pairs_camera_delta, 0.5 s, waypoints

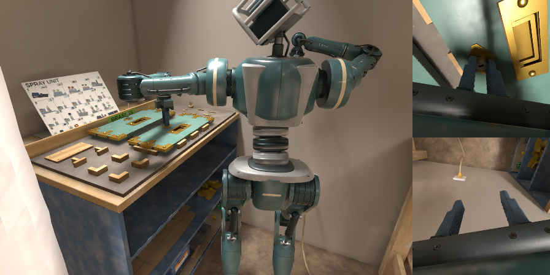R 430 -261 1215, 1 92 39, -99 -4 12, 60. L -195 -74 1194, 0 93 38, 46 33 -82, 18. Base. Camera 461, -1 -92 -39

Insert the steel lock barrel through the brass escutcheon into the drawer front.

R: position x=+0 y=+0 z=+0 | L: position x=+0 y=+6 z=+3 rotation rx=+0.0 ry=-0.5 rz=-0.2 grip=+15 | base forward=+0 left=+0 turn_left=+0.0
